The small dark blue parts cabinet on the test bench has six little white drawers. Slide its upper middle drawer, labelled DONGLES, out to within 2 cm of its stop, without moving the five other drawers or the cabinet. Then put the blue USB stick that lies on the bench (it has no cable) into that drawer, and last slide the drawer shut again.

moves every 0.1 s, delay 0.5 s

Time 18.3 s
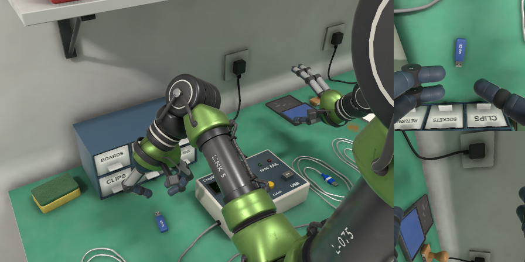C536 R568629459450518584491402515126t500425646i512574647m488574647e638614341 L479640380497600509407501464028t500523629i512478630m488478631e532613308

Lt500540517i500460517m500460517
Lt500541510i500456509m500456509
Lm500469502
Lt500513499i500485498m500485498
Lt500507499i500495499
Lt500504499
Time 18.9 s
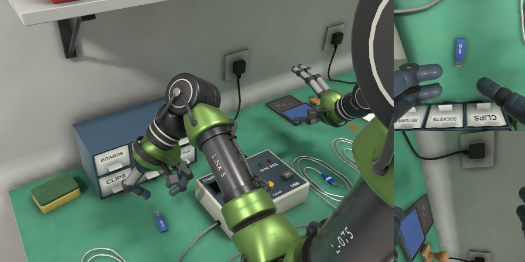C536 R568629459450518584491402515126t500425646i512574647m488574647e638614341 L479640380498600508407501464043t500531636i512471637m488471637e531613308

L500499500t500497499i500505500m500504500
L500499503501500501500t500489500i500512500m500512500
L500498506502501502500t500488500i500512500m500512500
L500498508503501503500t500489500i500511500m500511500
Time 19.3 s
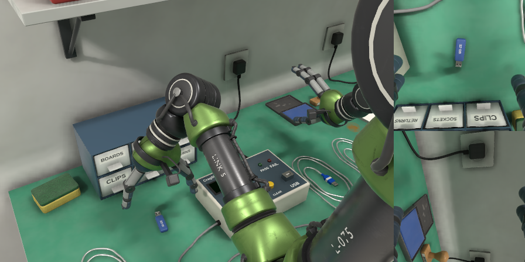C536 R568629459450518584491402515126t500425646i512574647m488574647e638614341 L479640380498600508407501464126t500571646i512428647m488427647e531613308

L500498510504501504500t500489500i500511500m500511500
L500498511505501505500t500489500i500511500m500511500
L501498511505501505500t500489500i500511500m500511500
L501498512506501505500t500489500i500511500m500511500
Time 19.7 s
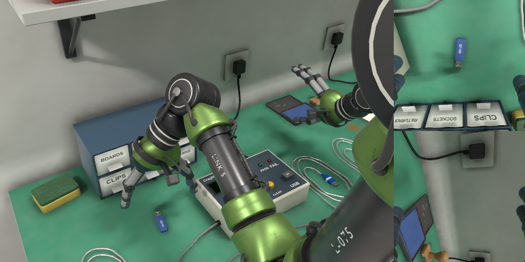C536 R568629459450518584491402515126t500425646i512574647m488574647e638614341 L479640381497600509407501464121t500570646i512432647m488432647e531613308

L500497512507501506500t500489500i500511500m500511500
L500497513507502506500t500499500i500501500m500501500
L500497513508502506500t500495500i500504500m500504500
L500497514508502506500t500500499i500500499m500500499
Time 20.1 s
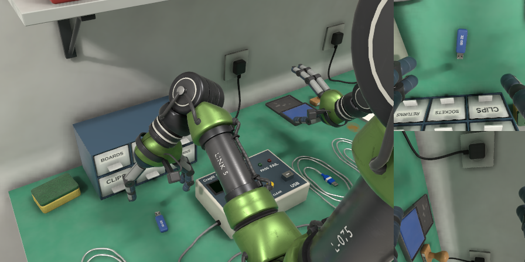C536 R568629459450518584491402515126t500425646i512574647m488574647e638614341 L479639383494599512406499465096t500557646i512444647m488444647e532613308

L500498514508501506500t500495499i500504499m500504499
L500498514508501506500t500498500i500503500m500503500
L500498513507502505500t500496500i500503500m500503500
L500497513507502505500t500492499i500506500m500506500
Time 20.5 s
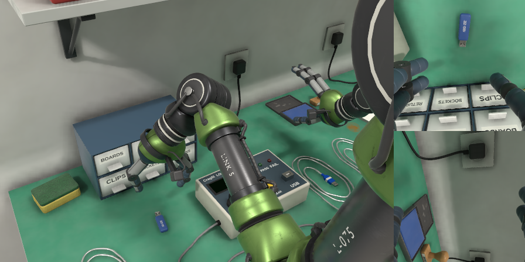C536 R568629459450518584491402515126t500425646i512574647m488574647e638614341 L478639388488597519406495466069t500544646i512457647m488457647e533613307

L500498512507502505500t500499500i500501500m500501500
L500498512507501504500t500502500
L500498512506501504500
L500498511505501503500
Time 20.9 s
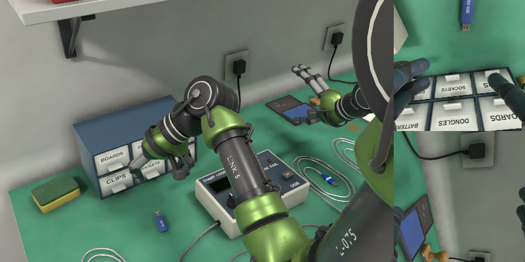C536 R568629459450518584491402515126t500425646i512574647m488574647e638614341 L478638393483595527406492467066t500542645i512459646m488459646e534613306

L500498511505501503500
L500498510504501503500
L500498509504501502500
L500498506
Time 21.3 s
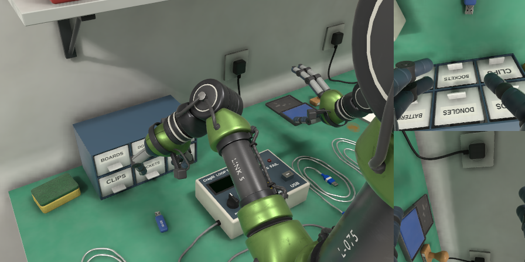C536 R568629459450518584491402515126t500425646i512574647m488574647e638614341 L478638398478591536406489468059t500538645i512462646m488462646e534613305

hold
hold
hold
hold
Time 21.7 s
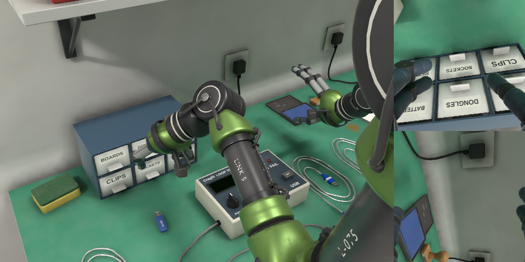C536 R568629459450518584491402515126t500425646i512574647m488574647e638614341 L478637401475588540406488469061t500540645i512462646m488462646e535613306

L495505506t500492500i500508500m500508500
L491510513t500488500i500512500m500512500
L487513518t500488500i500512500m500512500
L487513520t500488500i500512500m500512500
L488510518500501501500
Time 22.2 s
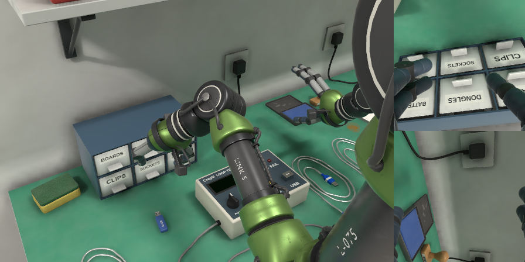C536 R568629459450518584491402515126t500425646i512574647m488574647e638614341 L478637404475587543406488469061t500540645i512462646m488462646e535613306

L490507515t500497499i500503499m500503499
L494503509t500498500i500502500m500502500
hold
L499500501t500494499i500504499m500505499
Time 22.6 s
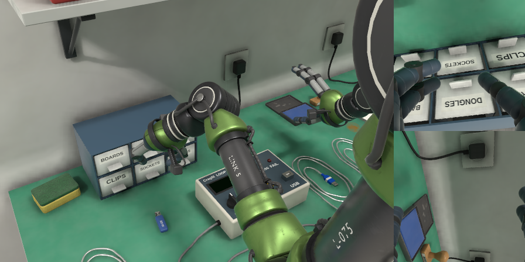C536 R568629459450518584491402515126t500425646i512574647m488574647e638614341 L475640408475587543406488469039t500529645i512472646m488473646e533612309

Li500504499
hold
Lt500495499i500502500m500506499
Li500502500m500507499
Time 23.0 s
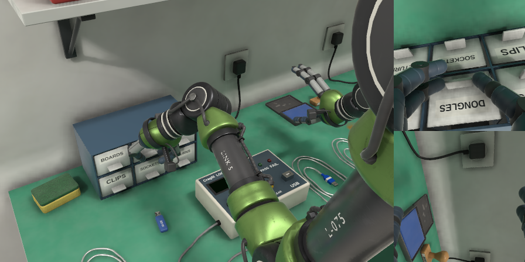C536 R568629459450518584491402515126t500425646i512574647m488574647e638614341 L472642413474587543406487470029t500523645i512478646m488477646e531611314

L501499499
L504499493t500494498m500508498
L509500486i500502500
L515500476m500508498
L520500467
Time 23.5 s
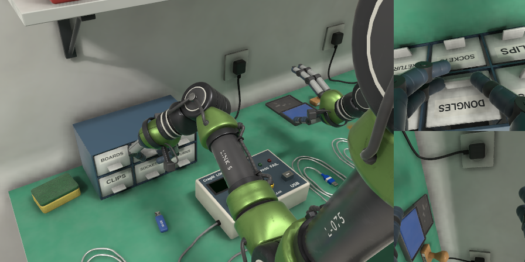C536 R568629459450518584491402515126t500425646i512574647m488574647e638614341 L472642413474587543406487470024t500521645i512482645m488477647e531611314

L523500462t500493498m500509498
L524500462t500492497i500502499m500510497
L520500467t500491497m500511497
L516499474t500490497i500503499
L510499483t500491497
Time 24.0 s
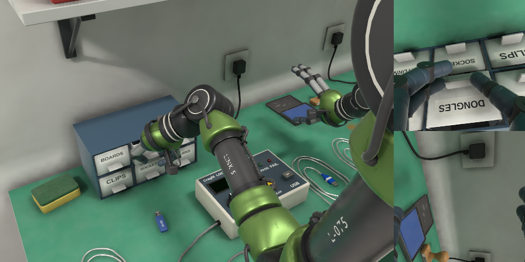C536 R568629459450518584491402516126t500425646i512574647m488574647e638614341 L473642411474587543406487470023t500521645i512484645m488478647e533612310

hold
hold
hold
hold
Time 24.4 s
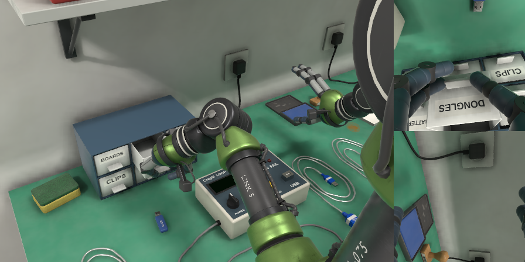C536 R568629459450518584491402515126t500425646i512574647m488574647e638614341 L481642398474586543406487470022t500520645i512486645m488478647e537614298

Lt500493498m500509498
Lt500498499m500503499
Lt500501500i500499500m500499500
Lt500502500i500497500m500498500
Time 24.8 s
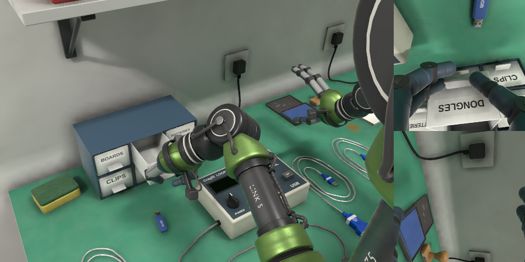C536 R568629459450518584491402515126t500425646i512574647m488574647e638614341 L483642394474587543406487470020t500520645i512488644m488477647e538614294

Lt500503500i500496500m500497500
Lt500504500i500495500m500496500
Lt500505500i500491501
Li500491502m500499500
Lt500502501i500492502m500501500
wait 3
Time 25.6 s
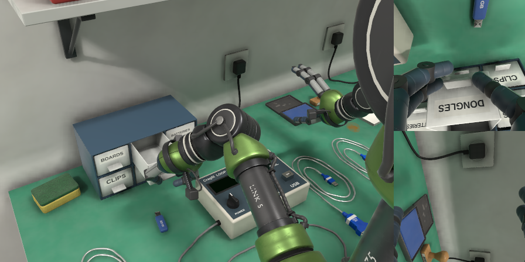C536 R568629459450518584491402515126t500425646i512574647m488574647e638614341 L483642394474587543406487470027t500524645i512484644m488474647e538614294

L501499498
L505494492501499500500i500499500
L508488484502498499500
L507478478504495496500
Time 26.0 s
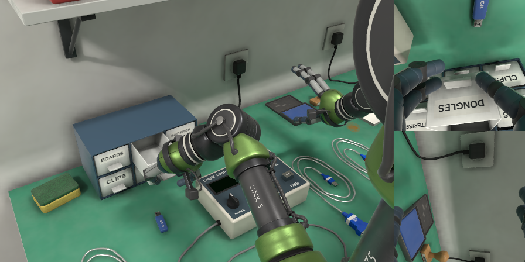C536 R568629459450518584491402515126t500425646i512574647m488574647e638614341 L483642394474587543406487470036t500527646i512475646m488473647e538614294

L503471474507492493500
L498473474510489490500
L495482476513486488500
L492499477514485487500
L491515477513485487500
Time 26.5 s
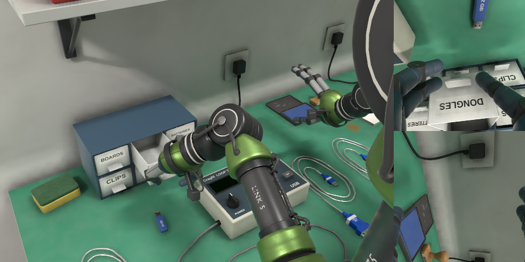C536 R568629459450518584491402515126t500425646i512574647m488574647e638614341 L484642393474586543406487469036t500527646i512474646m488473647e539614292

L491532477511487489500
L492543479509489491500
L494545483506493494500
L496539487504495496500
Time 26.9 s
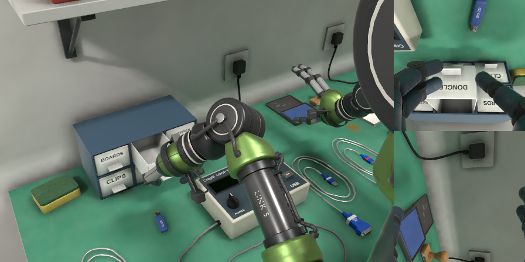C536 R568629459450518584491402515126t500425646i512574647m488574647e638614341 L484633384478584549409500458037t500527646i512474646m488473647e541614287

L498525492
L499513495
hold
hold
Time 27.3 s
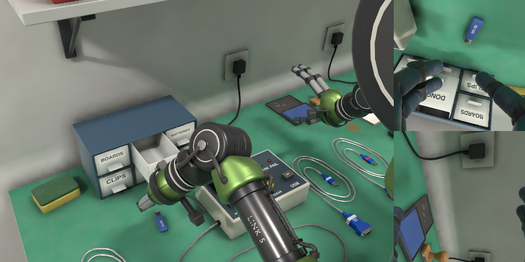C536 R568629459450518584491402515126t500425646i512574647m488574647e638614341 L481641377481580557418518446037t500527646i512474646m488473647e545614281

hold
hold
L500505503505499502500t500494499i500505500m500506499
L499511506510498504500
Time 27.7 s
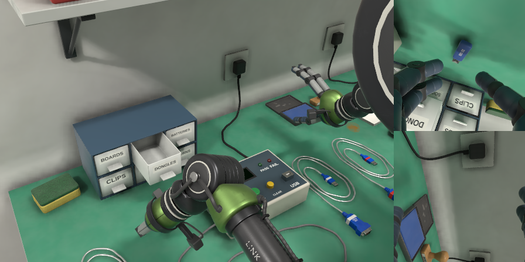C536 R568629459450518584491402515126t500425646i512574647m488574647e638614341 L480651374481579559421523444037t500527646i512474646m488473647e547613277

L498518508514498505500t500495500m500506500
L498521509515498505500t500496500i500505500m500505500
L499523507512498504500t500496500i500505500m500505500
L500522505508499503500t500495500m500505500
L501516502t500496500i500505500m500505500
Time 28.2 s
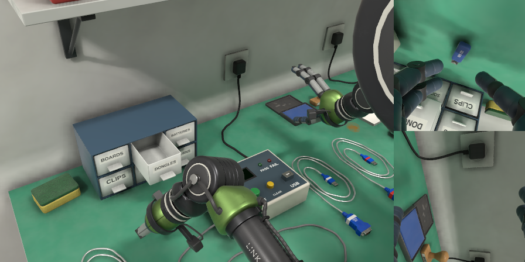C536 R568629459450518584491402515126t500425646i512574647m488574647e638614341 L480651374481579559421523444036t500527646i512474646m488473647e548613277

Lt500496500i500505500m500505500
Lt500496500m500505500
Lt500499501i500501500m500505500
Lt500499499i500502499m500501499
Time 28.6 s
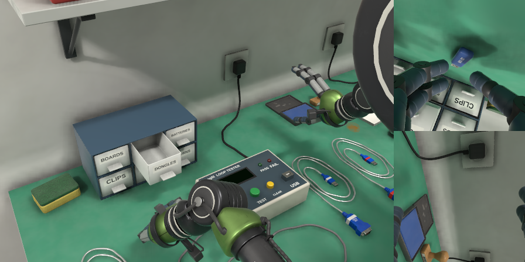C536 R568629459450518584491402515126t500425646i512574647m488574647e638614341 L479657377476568569421527445023t500520645i512480646m488480647e549612273

Lt500499499i500503499m500500499
Lt500497499i500505499m500501499
hold
hold
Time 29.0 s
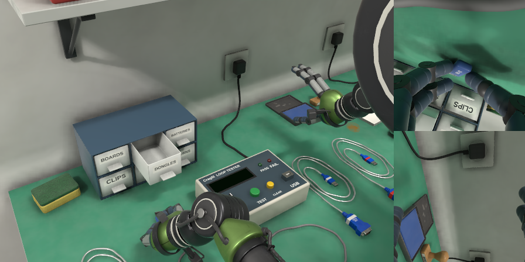C536 R568629459450518584491402515126t500425646i512574647m488574647e638614341 L479661378474564572421528446013t500515645i512484647m488486647e550612273

L501500499
L500495499
L500487499
L500478500
L501473500
L501479499
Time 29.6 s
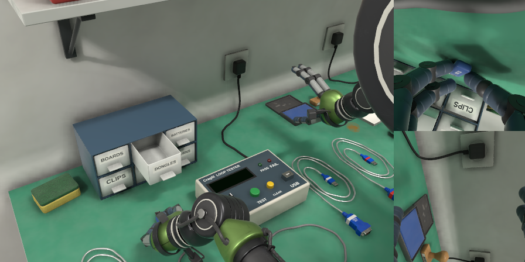C536 R568629459450518584491402515126t500425646i512574647m488574647e638614341 L479661378474564572421528446010t500514645i512485647m488490646e550612273

L501487499
hold
hold
hold
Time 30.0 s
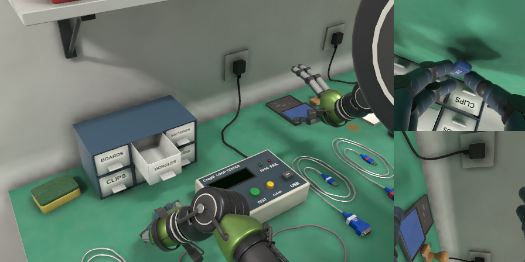C536 R568629459450518584491402515126t500425646i512574647m488574647e638614341 L479657378474564572421528446010t500514645i512485647m488490646e550612273

hold
hold
L501487499499501501500
L500474499498503502500
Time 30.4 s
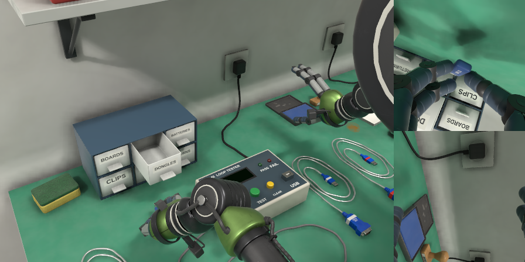C536 R568629459450518584491402515126t500425646i512574647m488574647e638614341 L479653378474565572421528446010t500514645i512485647m488490645e550612272

L500457500496506504500
L500445500494509505500
L500436502491512507500
L499434505489514508500
L498442510488516509500
L497453514487518510500
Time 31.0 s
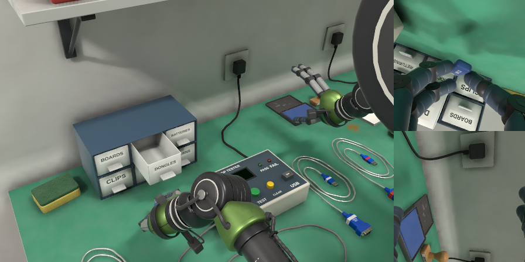C536 R568629459450518584491402515126t500425646i512574647m488574647e638614341 L479649378475565572419527447010t500514645i512485647m488490645e550612273

L497466518487518510500
L496477520486518510500
L496484522486518510500
L496488523487518511500
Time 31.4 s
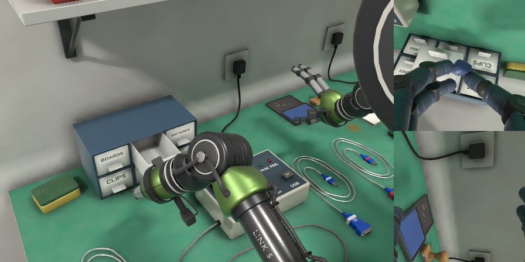C536 R568629459450518584491402515126t500425646i512574647m488574647e638614341 L479629380478570568411515456010t500514645i512485647m488490645e548613277

L496490523487518511500
L496490523487519511500
L496491524487519511500
L495491526487518511500
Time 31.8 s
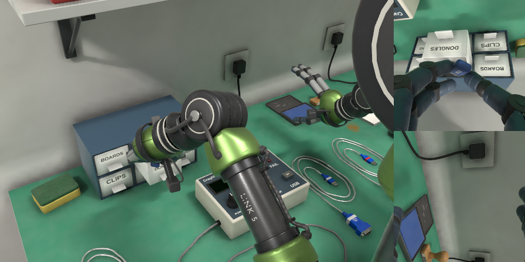C536 R568629459450518584491402515126t500425646i512574647m488574647e638614341 L478618385483578560403499474010t500514645i512485647m488490645e541614287

L495494529487518510500
L495498532486517509500
L495508530484515505500
L495519525482512500500
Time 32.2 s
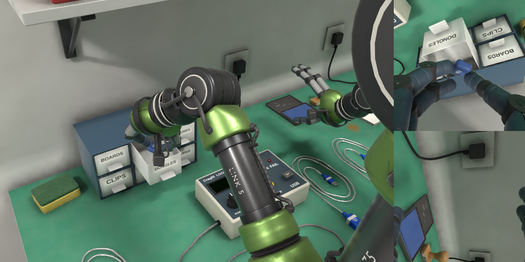C536 R568629459450518584491402515126t500425646i512574647m488574647e638614341 L476615393485584551401485496010t500514645i512485647m488490645e536614297

L496530517481508494500
L497536510480504491500
L498537505482502490500i500505498
L499535503484501490500
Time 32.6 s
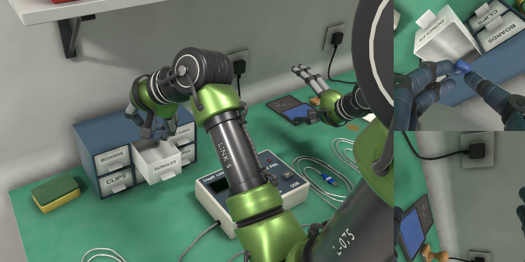C536 R568629459450518584491402515126t500425646i512574647m488574647e638614341 L475614403484590541405475519010t500514645i512485647m488490645e532613307

L499530501488500492500
L500524500491500494500
L500514500
L500507500497500498500
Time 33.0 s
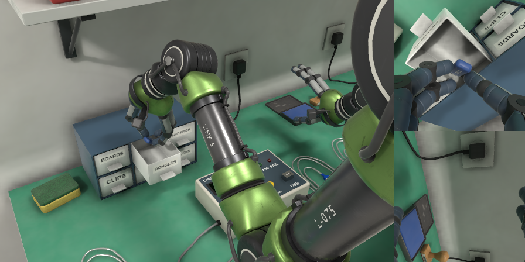C536 R568629459450518584491402516126t500425646i512574647m488574647e638614341 L474623408491597524406484531010t500514645i512485647m488490645e527610318

hold
hold
hold
hold
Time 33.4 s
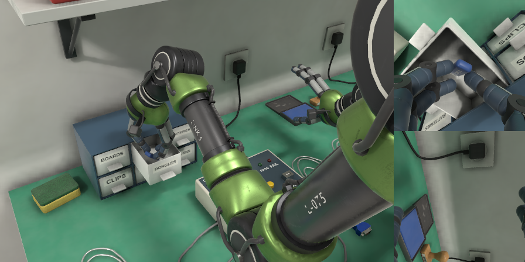C536 R568629459450518584491402516126t500425646i512574647m488574647e638614341 L473634408501600507406499533009t500514645i512485647m488490645e524607324

Lt500499500i500502499
Lt500501500i500501500
Lt500502500i500499500m500498500
Lt500503500i500497500m500497500
Li500497500m500496500
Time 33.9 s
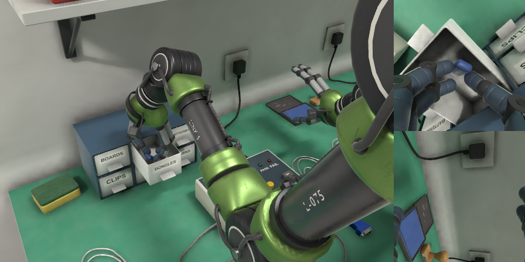C536 R568629459450518584491402515126t500425646i512574647m488574647e638614341 L473635409502600506406500533009t500514645i512485647m488490645e524607325

Lm500496500
Lt500501500i500499500m500496501
Lt500501500
Li500501500m500497501
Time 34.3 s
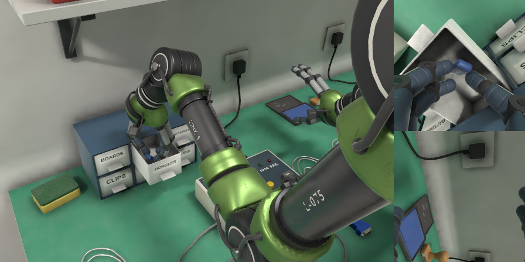C536 R568629459450518584491402515126t500425646i512574647m488574647e638614341 L473635409502600506406500533012t500516645i512484647m488489645e524607325

hold
hold
L501493498503500502500
L501486497506499504500
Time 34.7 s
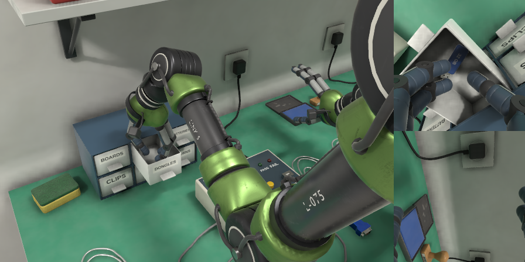C536 R568629459450518584491402515126t500425646i512574647m488574647e638614341 L473635409502600506406500533018t500518645i512482647m488484646e524607325

L503480496510496505500
L504479494512492506500
L506481492512488505500
L506484492511486503500
L508488489511484502500
L510491486511483502500
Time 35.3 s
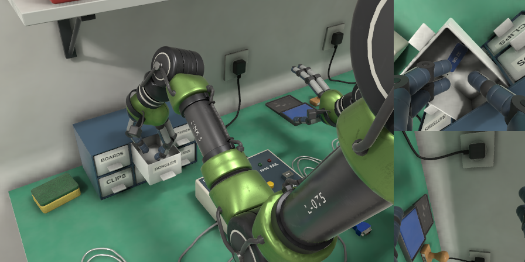C536 R568629459450518584491402515126t500425646i512574647m488574647e638614341 L473633408500600509405497532019t500518645i512483647m488483647e524607324

L513495481511483502500
L515497478511483502500
L517499475511483502500
L517501474511483502500
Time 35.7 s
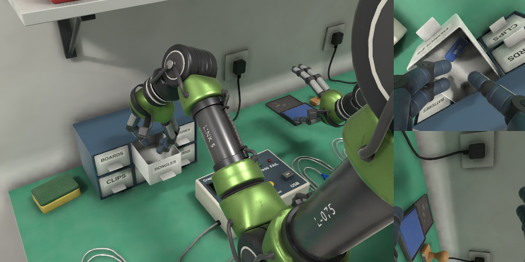C536 R568629459450518584491402515126t500425646i512574647m488574647e638614341 L475627406493597522402489519019t500518645i512483647m488483647e527609319

L517508475511483502500
L515515478510484501500
L506524491507489501500
L496530507
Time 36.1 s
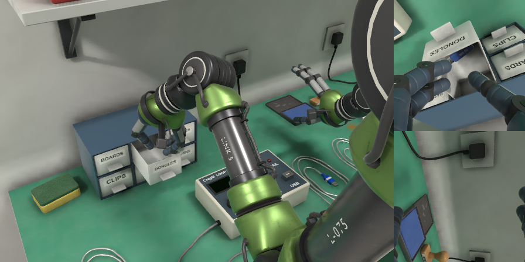C536 R568629459450518584491402515126t500425646i512574647m488574647e638614341 L479625401486594532401486498019t500518645i512483647m488483647e531612311

L484524526
L476514538
L473505543
L474501542
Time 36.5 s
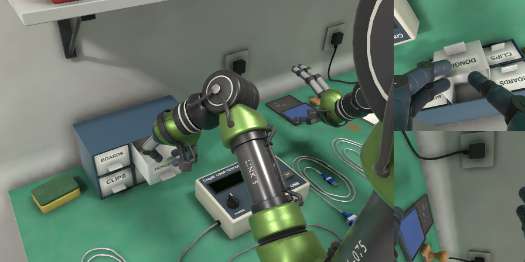C536 R568629459450518584491402515126t500425646i512574647m488574647e638614341 L483628394478589540403485478019t500518645i512483647m488483647e536614300

L479499534t500501500
L484498525
L490498515
hold
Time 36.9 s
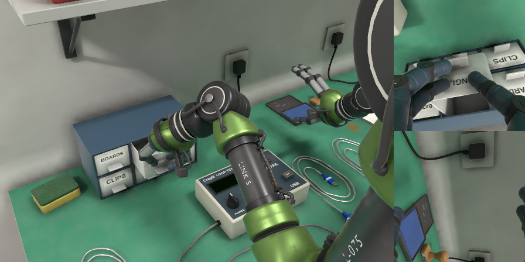C536 R568629459450518584491402515126t500425646i512574647m488574647e638614341 L479635402476588541404486475018t500518645i512483647m488483647e535614303

hold
hold
hold
hold
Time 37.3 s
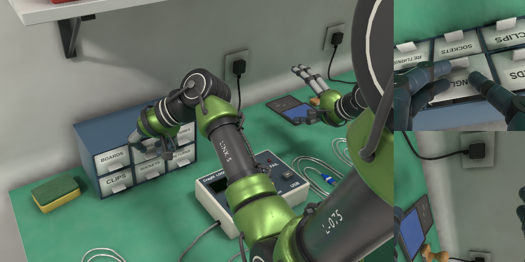C536 R568629459450518584491402516126t500425646i512574647m488574647e638614341 L472636413476588541404486475019t500519645i512483647m488483647e531611315

L505497493t500511501i500491500m500491500
L510494484t500522500i500483499m500483500
L517488473500500500500t500532499i500476499m500476500
L521482466t500524500i500477500m500477500
L522478465t500512500i500484500
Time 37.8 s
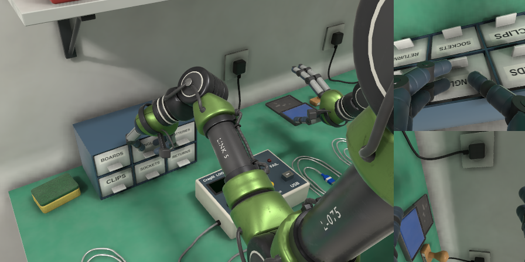C536 R568629459450518584491402515126t500425646i512574647m488574647e638614341 L471636414476588540404486475018t500518645i512483647m488483647e530610317

L520478467
L517480472
L514483477t500499500
L509488485m500499500
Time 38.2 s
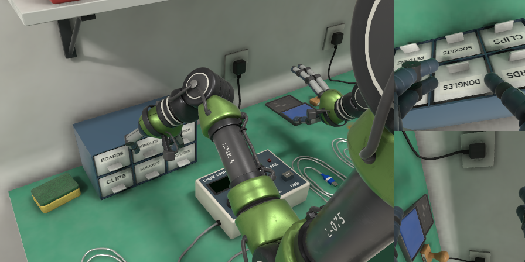C536 R568629459450518584491402516126t500425646i512574647m488574647e638614341 L474633409476588541404486475061t500542645i512465647m488465647e531611313

hold
hold
hold
hold
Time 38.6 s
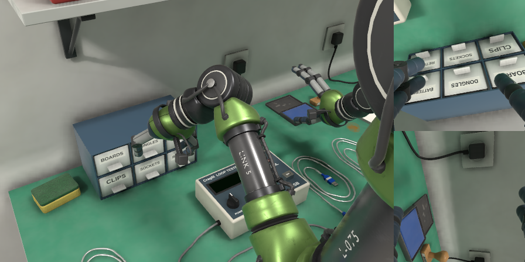C536 R568629459450518584491402515126t500425646i512574647m488574647e638614341 L480627399476588541404486475079t500549645i512453647m488453647e535613305

hold
hold
hold
hold
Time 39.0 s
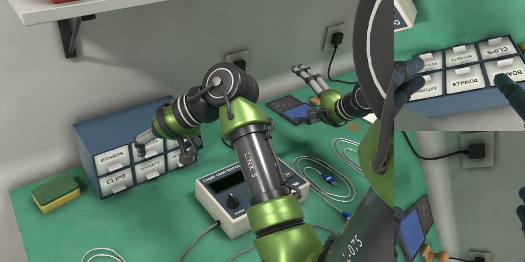C536 R568629459450518584491402515126t500425646i512574647m488574647e638614341 L482624396476588541404486475079t500549645i512453647m488453647e536614303

hold
hold
hold
hold
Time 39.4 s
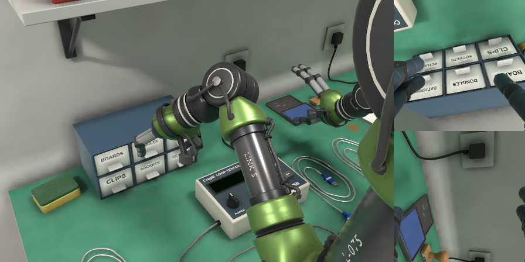C536 R568629459450518584491402515126t500425646i512574647m488574647e638614341 L482624396476588541404486475079t500549645i512453647m488453647e536614303

hold
hold
hold
hold
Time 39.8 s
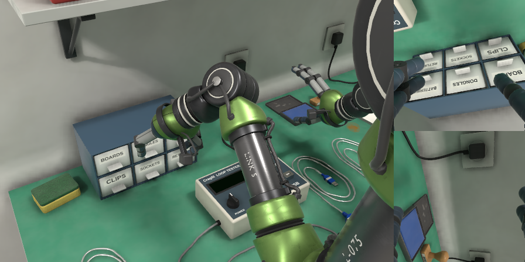C536 R568629459450518584491402515126t500425646i512574647m488574647e638614341 L482624396476588541404486475079t500549645i512453647m488453647e536614303

done
